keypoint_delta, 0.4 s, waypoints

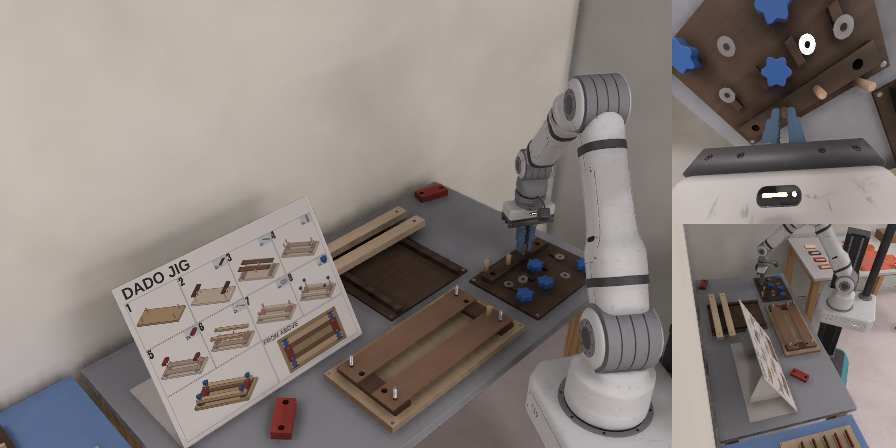R 413 1028 1447, 0 100 0, -98 0 -21, 10. Base. Camera 1922, -2 55 84, 100 4 0

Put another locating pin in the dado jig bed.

R480451477490500499510500503 B500500500
